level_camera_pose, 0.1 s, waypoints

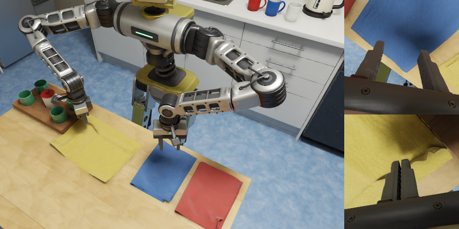R -365 841 764, 0 100 -1, -41 1 91, 2. L -1 779 582, 0 100 0, -100 0 1, 50. Base. Camera 1691, 1 72 69, 100 -1 0
R409710441500600499459501591002 L500695396500600500400500501050 B500500500

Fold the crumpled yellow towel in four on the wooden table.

R408710440500600499460501592033 L498695395500600500400500499050
